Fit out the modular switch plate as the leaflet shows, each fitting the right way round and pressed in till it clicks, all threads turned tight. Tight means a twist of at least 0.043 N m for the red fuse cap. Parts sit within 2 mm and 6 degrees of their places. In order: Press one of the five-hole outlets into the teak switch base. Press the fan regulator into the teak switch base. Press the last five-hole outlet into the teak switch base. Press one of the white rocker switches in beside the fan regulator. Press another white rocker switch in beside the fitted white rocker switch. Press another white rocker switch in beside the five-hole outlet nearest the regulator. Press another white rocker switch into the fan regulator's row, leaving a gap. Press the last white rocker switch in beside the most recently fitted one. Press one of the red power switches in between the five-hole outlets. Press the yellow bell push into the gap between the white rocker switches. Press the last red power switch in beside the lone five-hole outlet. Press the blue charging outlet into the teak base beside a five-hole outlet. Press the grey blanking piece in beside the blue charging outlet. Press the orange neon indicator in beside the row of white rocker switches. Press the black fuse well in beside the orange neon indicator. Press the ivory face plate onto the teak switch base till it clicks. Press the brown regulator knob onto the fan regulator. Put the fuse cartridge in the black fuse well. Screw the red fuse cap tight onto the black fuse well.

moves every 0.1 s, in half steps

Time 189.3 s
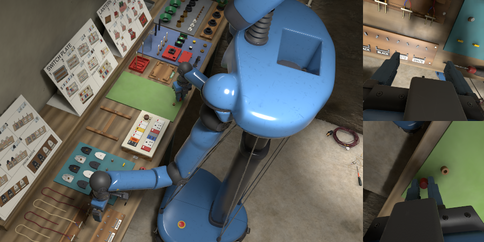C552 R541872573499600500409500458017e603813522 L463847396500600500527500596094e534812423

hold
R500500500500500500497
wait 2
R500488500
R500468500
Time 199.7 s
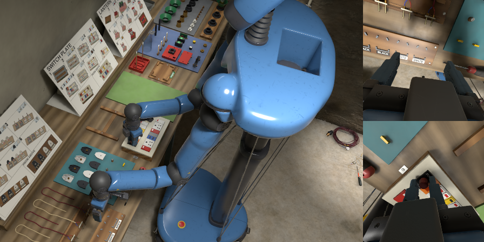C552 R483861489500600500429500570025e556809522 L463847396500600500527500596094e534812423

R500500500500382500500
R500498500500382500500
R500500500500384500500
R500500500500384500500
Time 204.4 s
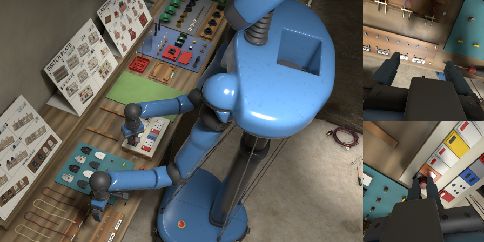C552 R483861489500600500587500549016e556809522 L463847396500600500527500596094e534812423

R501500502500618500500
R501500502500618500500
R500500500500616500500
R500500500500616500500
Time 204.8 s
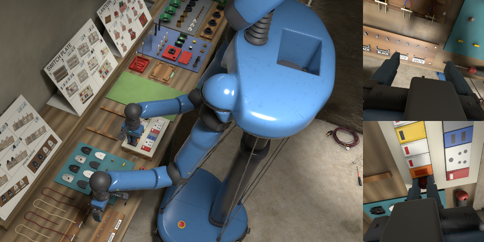C552 R483861489500600499593500463016e556809522 L463847396500600500527500596094e534812423

R501500502500590500500
R501498502500544500500
hold
hold
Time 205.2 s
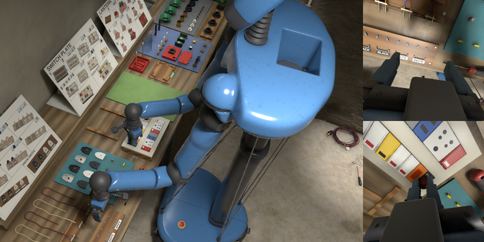C552 R483861489500600499562500421016e556809522 L463847396500600500527500596094e534812423

R501498502502498499510
R501498502502500499509
R500498500500500500500
hold
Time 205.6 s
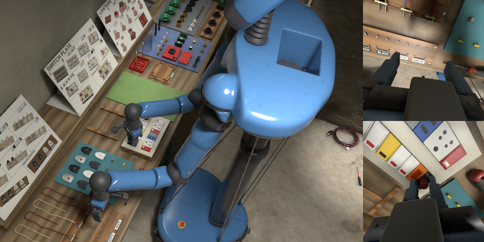C552 R483861489500600500561500421026e556809522 L463847396500600500527500596094e534812423

R502500499500492500500
R502500499500452500500
R500500500500410500500
R500500500500392500500
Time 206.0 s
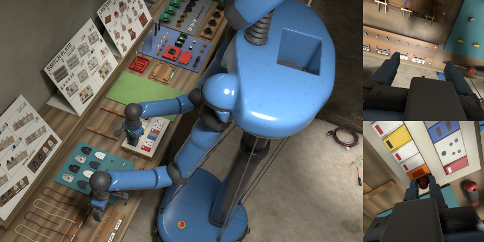C552 R484861489500600500585500448025e556809522 L463847396500600500527500596094e534812423

R500500500500388500500
R501500502500388500500
R501498502500388500500
R500498500500388500500
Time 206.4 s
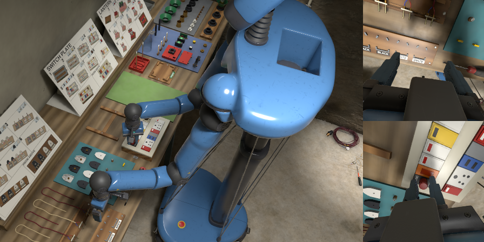C552 R484861489500600500595500530025e556809522 L463847396500600500527500596094e534812423

R500500500500396500500
R500500500500436500500
R500500500500478500500
hold
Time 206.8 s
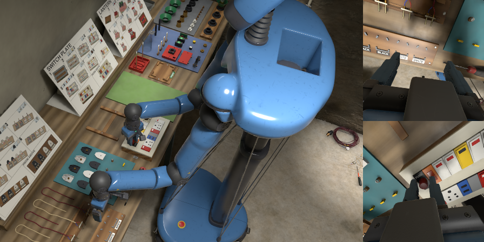C552 R483861489500600500569500572025e556809522 L463847396500600500527500596094e534812423

hold
R502500499500500500497
R502500499500500500496
hold
R501498502500500500497
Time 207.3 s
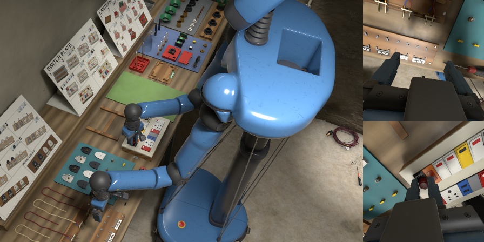C552 R484861489500600500569500572021e556809522 L463847396500600500527500596094e534812423

hold
R500500500500500500497
hold
hold
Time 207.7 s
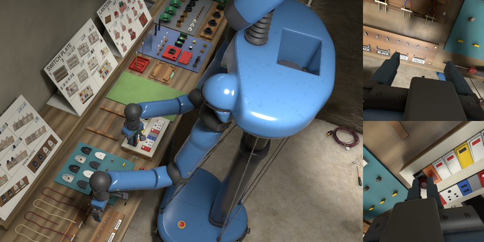C552 R484861489500600500569500572016e556809522 L463847396500600500527500596094e534812423

R501500502500526500500
R500500500500572500500
R500500500500602500500
R500500500500610500500
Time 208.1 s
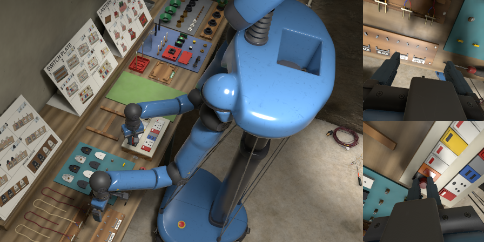C552 R483861489500600500594500534016e556809522 L463847396500600500527500596094e534812423

R501500502500612500500
R501500502500612500500
R501500502500612500500
R500500500500612500500
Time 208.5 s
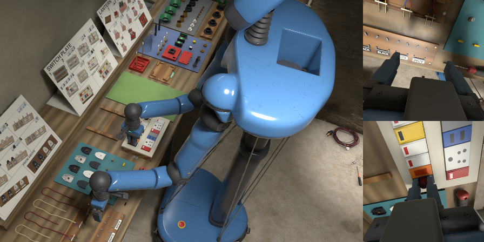C552 R483861489500600499587500452016e556809522 L463847396500600500527500596094e534812423

R500500500500586500500
R500500500500540500500
R501500502500510500500
hold
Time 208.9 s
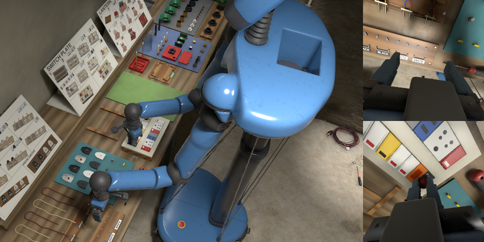C552 R483861489500600499562500421016e556809522 L463847396500600500527500596094e534812423

hold
R500500500500500500508
hold
hold
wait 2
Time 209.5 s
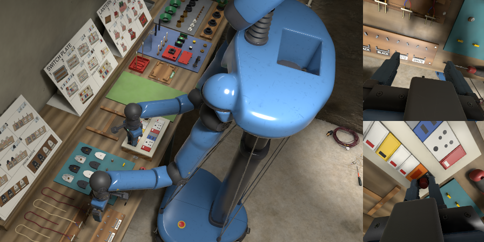C552 R483861489500600499562499421024e556809522 L463847396500600500527500596094e534812423

hold
R502500499500488500500
R502498499500468500500
R500498500500450500500
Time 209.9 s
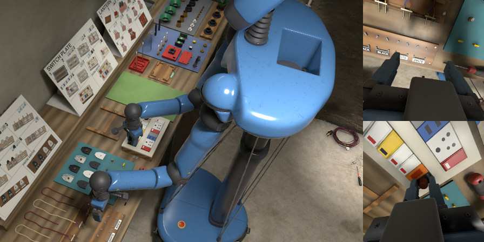C552 R484861489500600499570499429024e556809522 L463847396500600500527500596094e534812423

R500498500500434500500
R501498502500440500500
R500498500500460500500
R500498500500478500500
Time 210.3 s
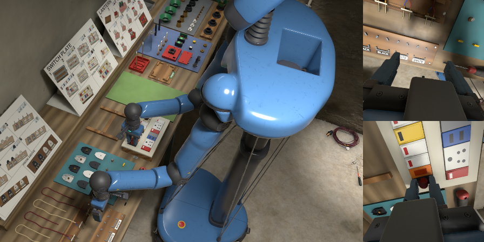C552 R484861489500600499592500461024e556809522 L463847396500600500527500596094e534812423

hold
hold
hold
R499502498
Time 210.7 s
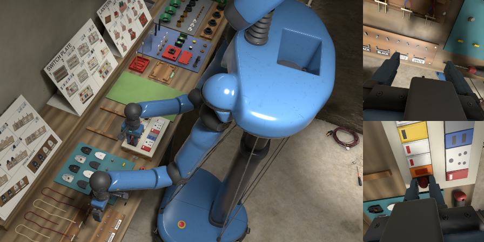C552 R483861489500600499594500466024e556809522 L463847396500600500527500596094e534812423

R498502494
R498504494
R498506497
R500506500
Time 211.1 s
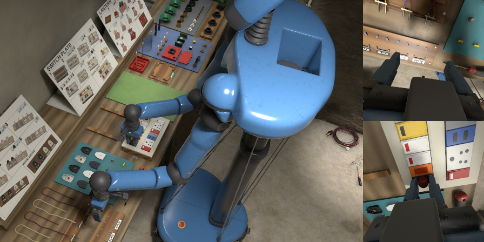C552 R483862488500600500594500466024e555809521 L463847396500600500527500596094e534812423

R500506500
R500508500
R500508500
R501508502
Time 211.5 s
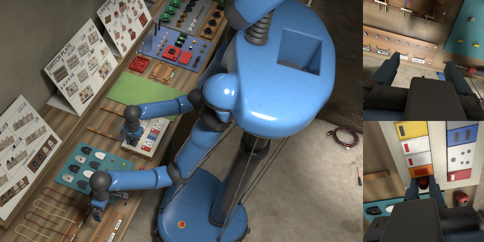C552 R483863488500600499594500466024e555809521 L463847396500600500527500596094e534812423

R503510501
R503512501500500500500
R503516501
R503520501
R503522501
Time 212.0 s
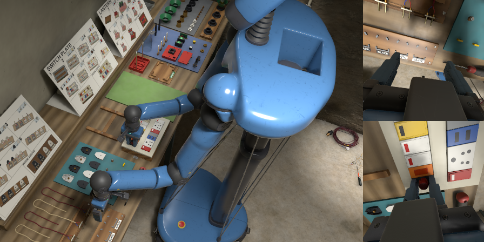C552 R483863488500600500594500466024e555809521 L463847396500600500527500596094e534812423

R497500499
R500500500
hold
hold
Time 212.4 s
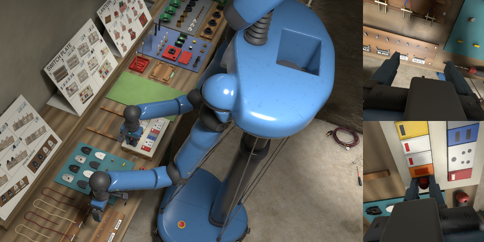C552 R483863488500600500594500466024e555809521 L463848396500600500527500596094e534812423

hold
hold
R501500502
R502494503
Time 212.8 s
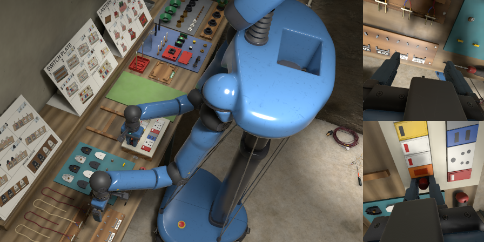C552 R483863488500600500594500466024e556809521 L463847396500600500527500596094e534812423

R504486507
R504488507
hold
hold
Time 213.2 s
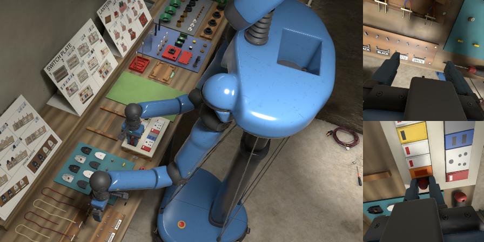C552 R484861489500600499594500466024e556809522 L463847396500600500527500596094e534812423

hold
R499500498500500500497
hold
hold
R500500500500500500496
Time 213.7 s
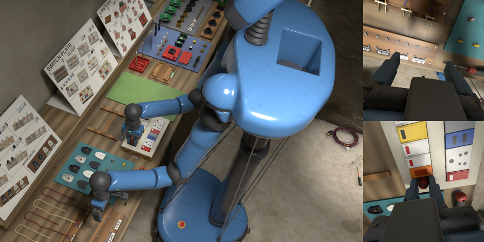C552 R484861489500600499594500466024e556809522 L463847396500600500527500596094e534812423

hold
R500498500500500500497
hold
R500500500500500500497
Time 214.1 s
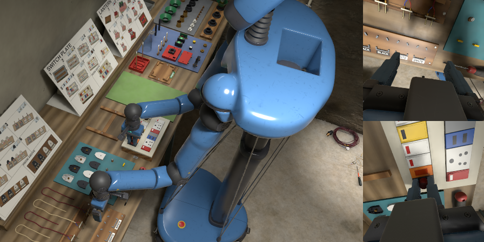C552 R483861489500600499594500466017e556809522 L463847396500600500527500596094e534812423

hold
hold
R501500502500504500500
R501500502500526500500
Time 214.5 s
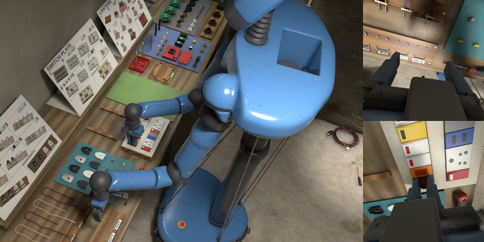C552 R483861489500600499593500463016e556809522 L463847396500600500527500596094e534812423

R500500500500552500500
R500500500500562500500
R500500500500560500500
R500500500500538500496
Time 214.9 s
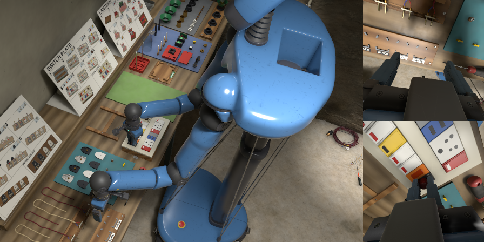C552 R484861489500600499569500427017e556809522 L463847396500600500527500596094e534812423

R500500500500512500508
hold
hold
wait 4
R500500500500516500500
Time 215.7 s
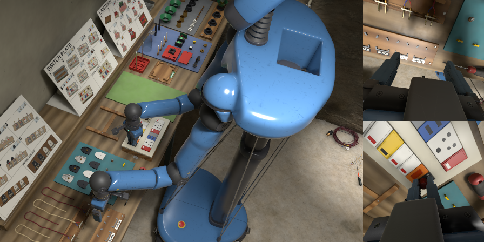C552 R483861489500600499567500426016e556809522 L463847396500600500527500596094e534812423

R500500500500528500500
R500500500500520500500
R500500500500508500500
hold
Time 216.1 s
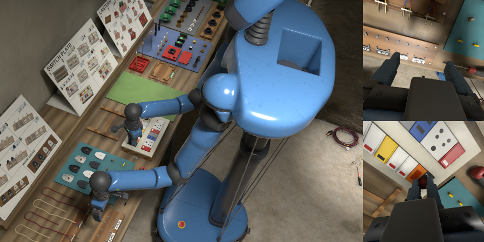C552 R483861489500600499557500418016e556809522 L463847396500600500527500596094e534812423

hold
R500500500500500500519
hold
hold
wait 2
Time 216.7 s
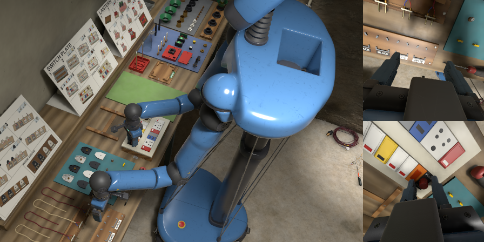C552 R483861489500600499556500417035e556809522 L463847396500600500527500596094e534812423

hold
R500488500
R500468500
R505454516500494500500
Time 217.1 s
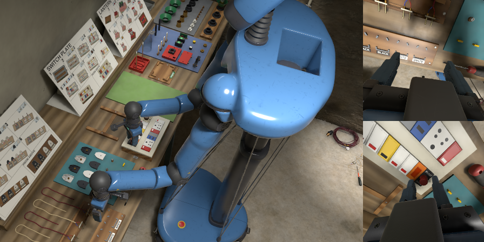C552 R483858489500600499556500417035e556809522 L463847396500600500527500596094e534812423

R514454541500486500500
R523468573500478500500
R532486601500468500500
R537498616502464499500
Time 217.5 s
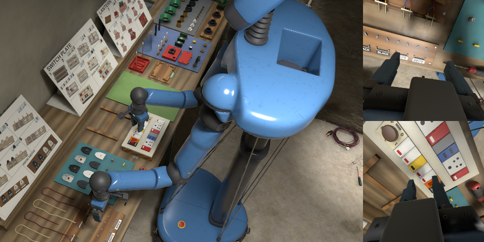C552 R489851507499600499572500430035e562812528 L463847396500600500527500596094e534812423

R538500621502462499500
R538500621502462499500
R537502619502462499500
R537502619502462499500
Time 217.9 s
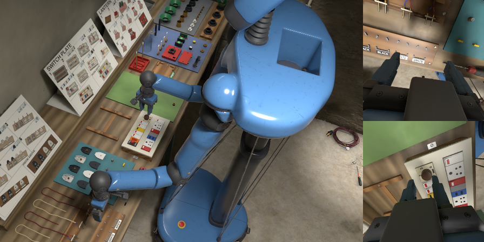C552 R497851533500600499589500454035e573815535 L463847396500600500527500596094e534812423

R538502621502462499500
R537500616502464499500
R535500609501466502500
R528502587503472501500
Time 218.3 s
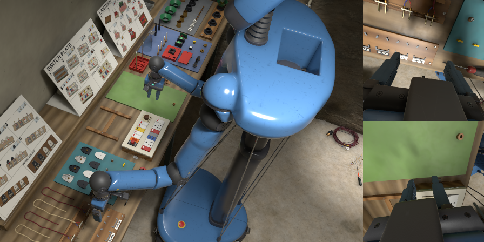C552 R505851557499600499598500479035e579815537 L463847396500600500527500596094e534812423

R517500556502482499500
R507500529502492499500
hold
hold
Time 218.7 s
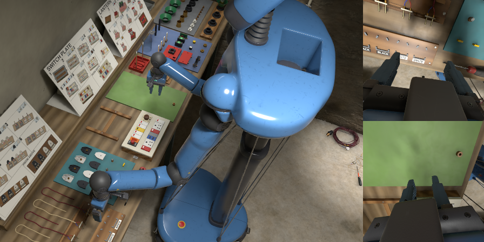C552 R506851563500600499599500484035e579815538 L463847396500600500527500596094e534812423

hold
hold
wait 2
R500500500500498500500
hold
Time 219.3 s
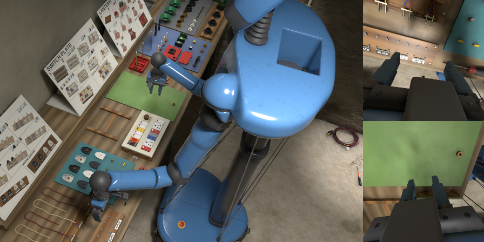C552 R506851563500600500599500485035e579815538 L463847396500600500527500596094e534812423

R500498500500500500500
hold
hold
hold
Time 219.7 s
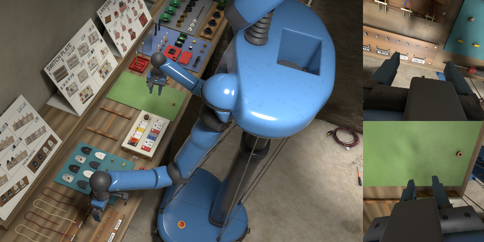C552 R506851563500600500599500485035e579815538 L463847396500600500527500596094e534812423

hold
hold
hold
hold
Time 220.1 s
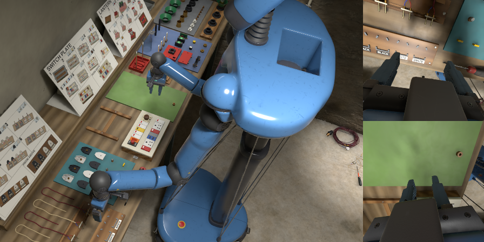C552 R506851563500600500599500485035e579815538 L463847396500600500527500596094e534812423

done
